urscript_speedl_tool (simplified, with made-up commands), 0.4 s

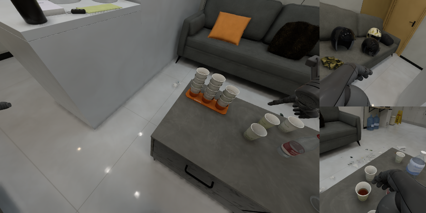R 547 334 307, 8 87 48, 99 -1 -15, 86, tips 15 -4 125, 21 97 126, 4 97 125, -12 98 121, -28 96 107. L -358 204 123, -33 56 76, 92 0 40, 96, tips 15 12 123, 21 -106 124, 4 -106 125, -13 -107 122, -28 -104 102. Base. Camera 1029, 6 78 63, 100 -7 0

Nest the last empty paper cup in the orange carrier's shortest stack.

right: speedl(in_tool([-0.147, 0.181, -0.065, -0.25, 0.01, 0.42]), a=5)
right: rq_move(27)
right: set_thumb([0.000, 0.000, 0.000])
right: set_index([0.000, 0.000, 0.000])
right: set_middle([0.000, 0.000, 0.000])
right: set_ring([0.000, 0.000, 0.000])
right: set_little([0.000, 0.000, 0.000])
left: speedl(in_tool([0.000, 0.000, 0.000, 0.00, 0.00, 0.00]), a=5)
left: rq_move(0)
left: set_thumb([0.000, 0.000, 0.000])
left: set_index([0.000, 0.000, 0.000])
left: set_middle([0.000, 0.000, 0.000])
left: set_ring([0.000, 0.000, 0.000])
left: set_little([0.000, 0.000, 0.000])
set_base([0.000, 0.000, 0.000])
